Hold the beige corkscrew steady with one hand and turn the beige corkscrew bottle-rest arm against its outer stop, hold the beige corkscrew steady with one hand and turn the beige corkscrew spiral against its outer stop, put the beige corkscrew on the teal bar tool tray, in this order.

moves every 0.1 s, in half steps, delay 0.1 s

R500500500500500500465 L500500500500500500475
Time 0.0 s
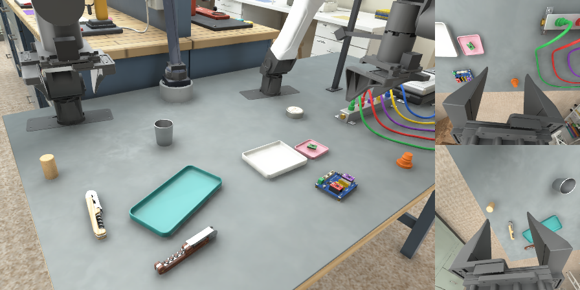C532 R438555381501600502591499541075 L584563413501600501591499541075

R508502486498498499500 L489500492495498504500
R522506464494494494500 L468502478488496509500
R537514431491488491500 L442506460478494520500
R553524392486484488500 L412512439467490532500
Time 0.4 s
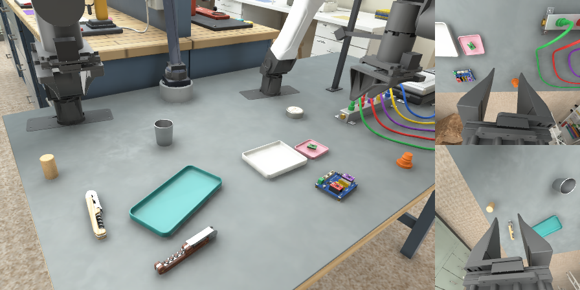C532 R438556381501600502591499541040 L584563413500600500591500542050

R568536362480478482500 L386512425460490544500
R575544345476476480500 L368504415454488552500
R575554340474474481500 L363490413451488558500
R573560339474474481500 L359480415452488560500
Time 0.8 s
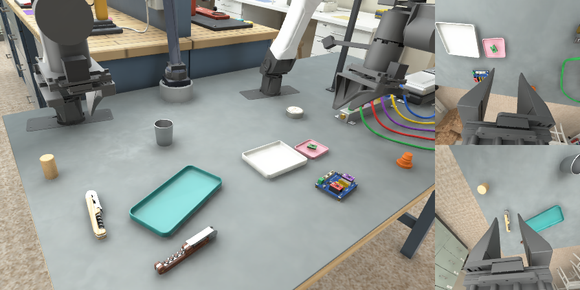C532 R445561366505600497588497548040 L571567406483598489588520544050

R572568341473472483500 L359470424454490564500
R571576343475472484500 L360460431458494566500
R563592359478474486500 L372454442463496564500
R551608380483476489500 L387452453468500560500
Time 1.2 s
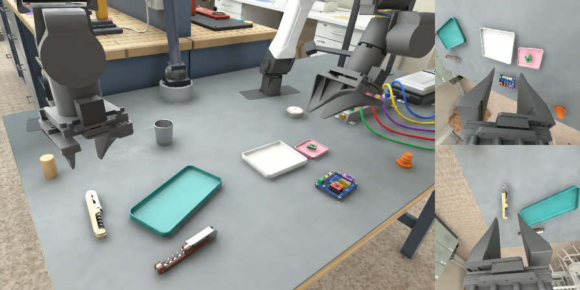C532 R454570347511599489582498558040 L553567398459587474577549542050

R536608413487482491500 L408454464473500549500
R524592443490486493500 L430456474477500538500
R516566461 L450462482483500527500
R509548480
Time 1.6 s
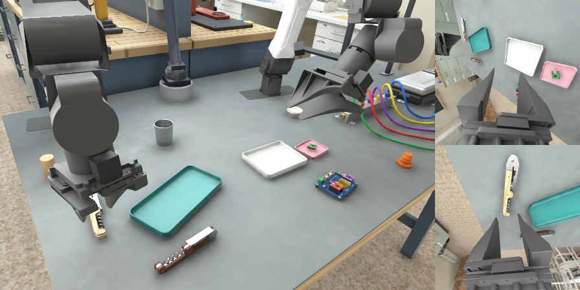C532 R459584335514598485577499564040 L542564394442575467565567537050

R504538488
hold
hold
hold
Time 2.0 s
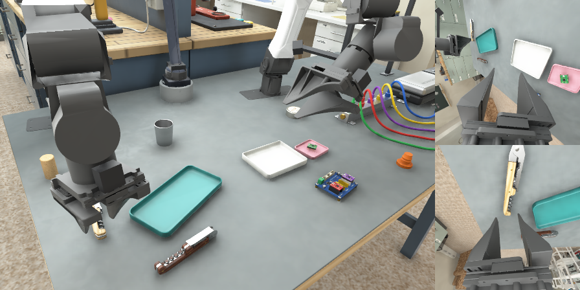C532 R460586334516597482576499565040 L540563393439571465562570535050

R497526501504500500496
R500534500505510498500
R504542497507520495500
R505546496507524495500
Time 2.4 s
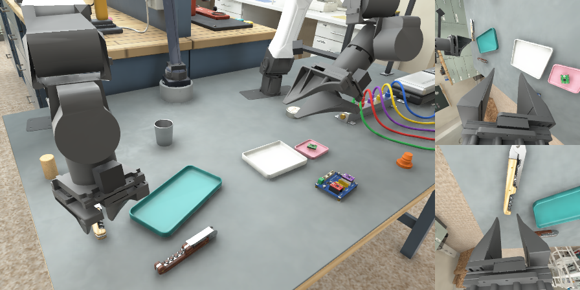C532 R460586333516597481576500565036 L540563393439571464561571535050

R505548496507524495500
hold
R500534500506514497500
hold
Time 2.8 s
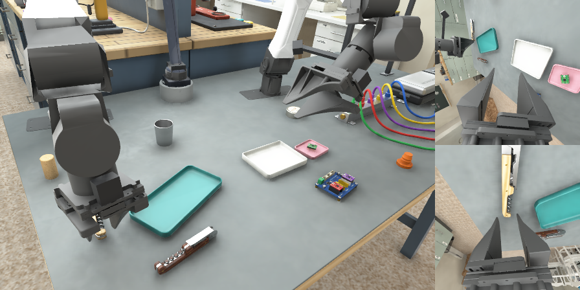C532 R461589332517597481581498558036 L540563393439571464561571535050

hold
R497530505505506498492
R499536506507504499500
R498538508
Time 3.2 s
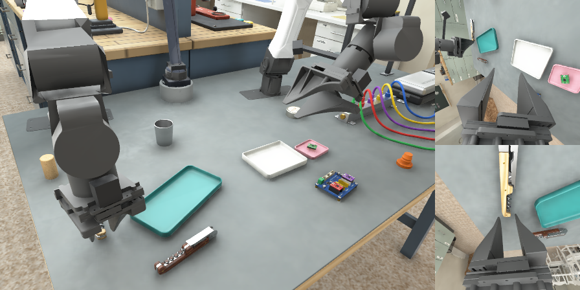C532 R462589332517597480582497557028 L540563393439571464561571535050

R499538506
R499534506
hold
hold
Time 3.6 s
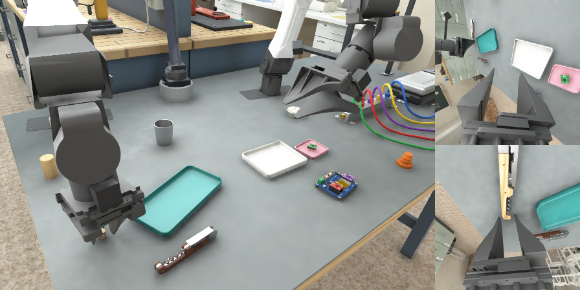C532 R462591332517597481582497557028 L540563393439571464561571535050

hold
R498526508507504499472
hold
hold
hold
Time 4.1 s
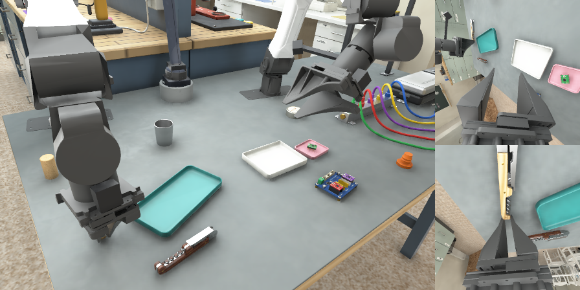C532 R462591332517597481583497556013 L540563393439571464561571535050

hold
hold
R498526508507502499511
hold
hold
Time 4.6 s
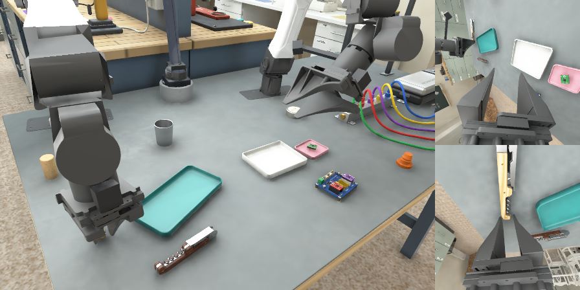C532 R462591332517597481583497556024 L540563393439571464561571535050

hold
R494524511509502500500
R490520519512502502500
R488518523
R488518523513502505500
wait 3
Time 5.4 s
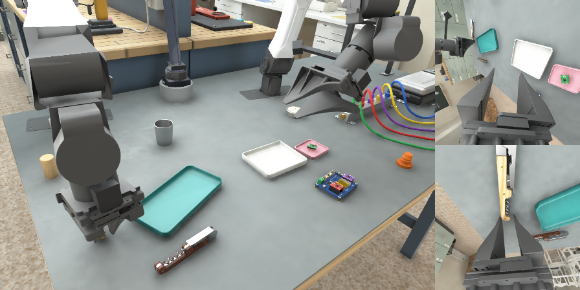C532 R461591333516597482583496556024 L540563393439571465561571535050

R492518514508502502476
hold
hold
hold
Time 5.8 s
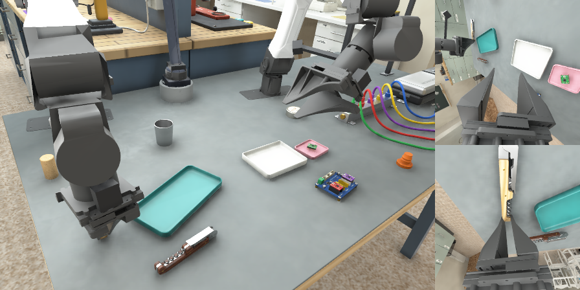C532 R461591333516597483583496556013 L540563393439571465561571535050

hold
hold
R493518512508502502510
R493518512508502502508
hold
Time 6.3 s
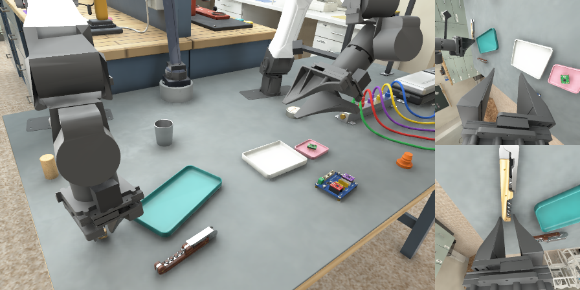C532 R461591333516597483583496556023 L540563393439571465561571535050

hold
R496516507506502501500
R501516498503502499500
R503516495501502498500
hold
hold
R502516496
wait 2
R503516499503502499479
hold
